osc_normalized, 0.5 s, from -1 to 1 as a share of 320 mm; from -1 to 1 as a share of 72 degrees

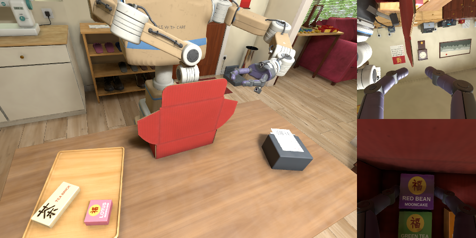R 476 -49 853, 42 1 -91, 1 -100 0, 52, tips 0 -34 146, 0 34 146. L 515 63 1099, 21 -98 -5, 98 21 6, 28, tips 0 23 146, 0 -22 146. Base. Camera 908 -340 1353, -68 36 -64, 39 92 9

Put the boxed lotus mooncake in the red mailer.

[-0.008, -0.153, 0.247, 0.001, -0.002, -0.013, -0.17, 0.000, -0.035, 0.000, 0.000, 0.035, 0.001, 0.000, 0.001, 0.000, 0.000, 0.000, 0.000, 0.55, 0.000, 0.000, 0.000, 0.000, 0.000, 0.000, 0.000, 0.000, 0.000]
